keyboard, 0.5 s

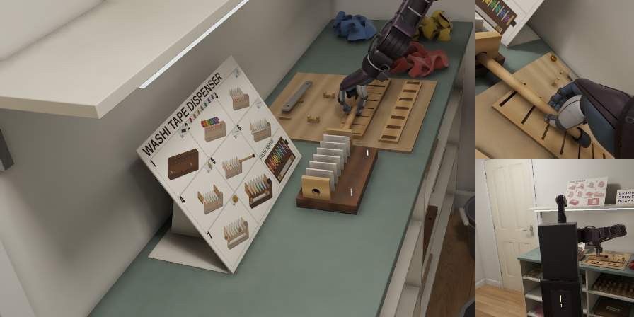R 198 740 1350, 0 100 0, -92 0 38, 11, tips 13 27 104, 20 50 105, 5 50 105, -8 35 47, -18 35 43. Base. Camera 785, -7 53 85, 99 14 0

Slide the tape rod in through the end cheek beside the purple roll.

> a2 r1 s6 x11
